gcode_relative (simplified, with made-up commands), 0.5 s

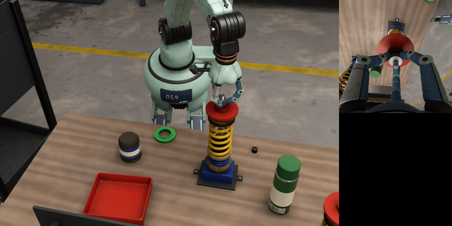R 488 188 355, 0 0 -100, -87 49 0, 23, tips 0 -20 145, 19 8 145, -14 11 144. Base. Camera 1410 129 1097, -75 -9 -65, -8 100 -4

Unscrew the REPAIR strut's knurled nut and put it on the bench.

G91 G1 X-0.4 Y0.0 Z0.0 A0.2 B-0.1 C32.6 S31.0
M100 (thumb) 0.0 -17.3 5.5
M100 (index) 21.8 14.0 11.2
M100 (middle) -19.8 9.0 9.4
